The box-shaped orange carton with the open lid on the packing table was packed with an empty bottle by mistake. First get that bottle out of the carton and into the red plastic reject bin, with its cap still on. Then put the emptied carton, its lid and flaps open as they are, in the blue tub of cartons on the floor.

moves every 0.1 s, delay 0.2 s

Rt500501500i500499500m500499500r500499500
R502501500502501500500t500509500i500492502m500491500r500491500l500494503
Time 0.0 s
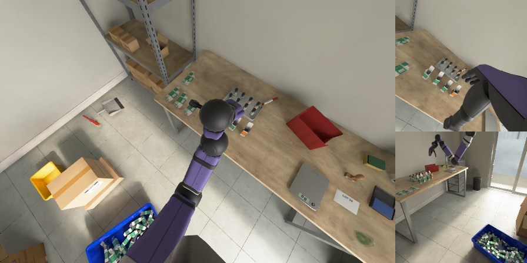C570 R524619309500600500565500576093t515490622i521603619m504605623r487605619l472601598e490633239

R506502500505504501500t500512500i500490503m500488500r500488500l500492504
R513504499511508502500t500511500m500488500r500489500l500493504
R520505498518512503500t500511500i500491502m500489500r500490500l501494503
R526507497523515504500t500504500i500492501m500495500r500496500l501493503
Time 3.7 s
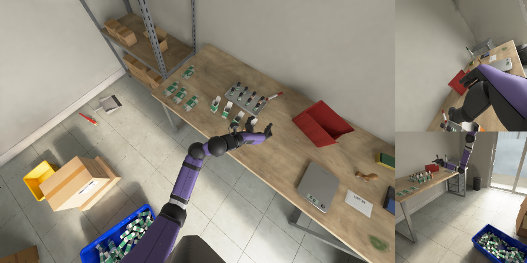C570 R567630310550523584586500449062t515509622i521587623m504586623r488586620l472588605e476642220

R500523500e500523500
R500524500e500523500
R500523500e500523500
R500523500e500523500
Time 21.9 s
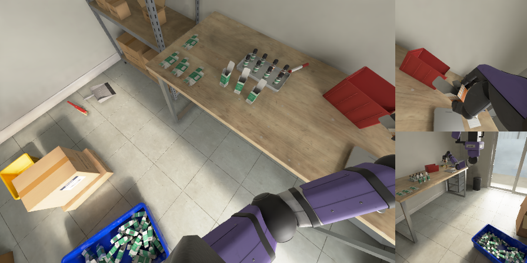C570 R650589282536592516584461538028t515525622i521568623m504568623r487567620l473563608e544594230

B421500501
B422500501
B423500501
B425499501
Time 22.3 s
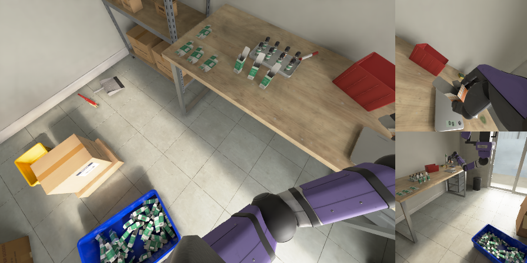C570 R650589282536592516584461538028t515525622i521568623m504568623r487567620l473563608e541594227

B428500501
B431500501
B434500501
B437500501
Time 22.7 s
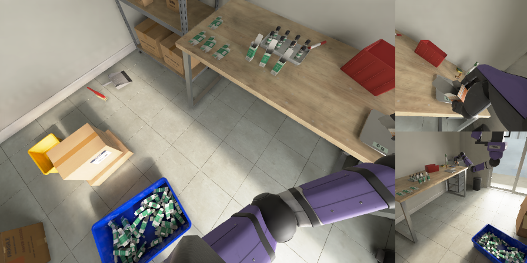C570 R650589282536592516584461538028t515525622i521568623m504568623r487567620l473563608e544594230

B442500501
B447500501
B452500501
B456500501
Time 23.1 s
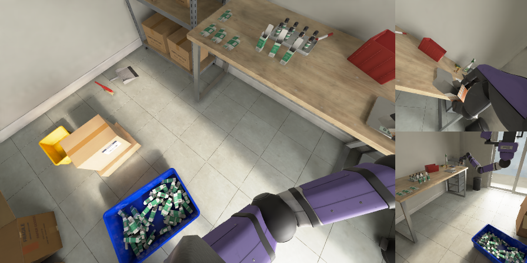C570 R650589282536592516584461538028t515525622i521568623m504568623r487567620l473563608e544594230

B462500500
B468500500
B474500500
B480500501
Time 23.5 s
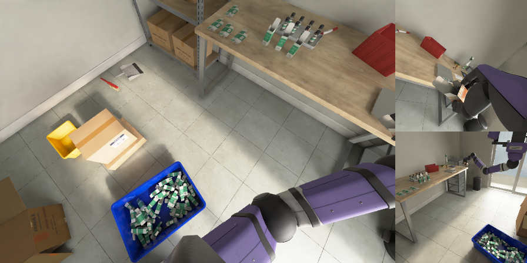C570 R650589282536592516584461538028t515525622i521568623m504568623r487567620l473563608e544594230

B486500500
B492500500
hold
hold
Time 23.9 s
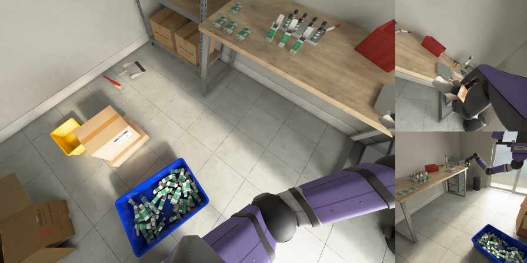C570 R650589282536592516584461538028t515525622i521568623m504568623r487567620l473563608e543594230

hold
hold
hold
R500502500
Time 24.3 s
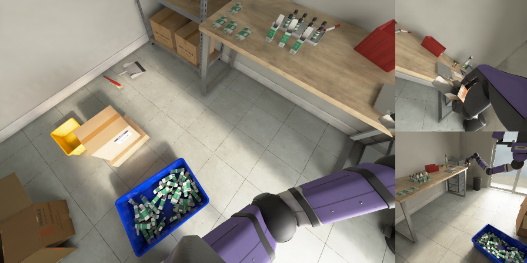C570 R650589282536592516584461538028t515525622i521568623m504568623r487567620l473563608e544594230

R500507500e500507500
R500514500e500515500
R500522500e500522500
R500526500e499525500
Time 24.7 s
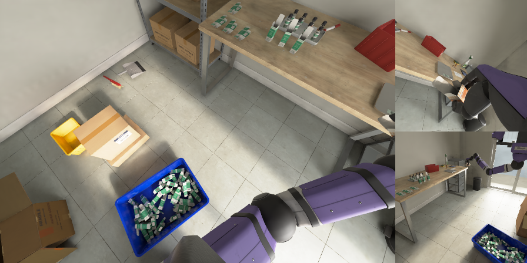C570 R650589282536592516584461538028t515525622i521568623m504568623r487567620l473563608e543593230

R500528500e499526499
R500527500e499525500
R500523500e500523500
R500523500e500523500
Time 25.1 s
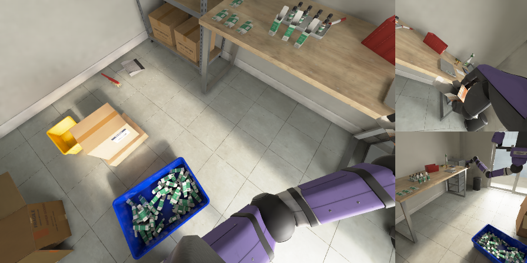C570 R650590282536592516584461538028t515525622i521568623m504568623r487567620l473563608e543593230

R500521500e500522500
R500522500e500522500
R500521500e500522500
R500522500e500523500
